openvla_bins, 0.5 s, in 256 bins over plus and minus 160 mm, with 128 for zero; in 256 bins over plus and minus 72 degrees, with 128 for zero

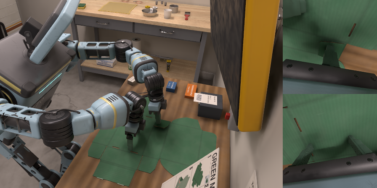R -31 198 1050, -3 80 60, 29 -57 77, 100. L 81 128 1126, 13 86 49, 29 -50 81, 0. Base. Camera 803, 3 -80 -60

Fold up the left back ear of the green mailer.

128 128 128 128 128 128 232 129 128 128 128 128 128 1 128 128 128
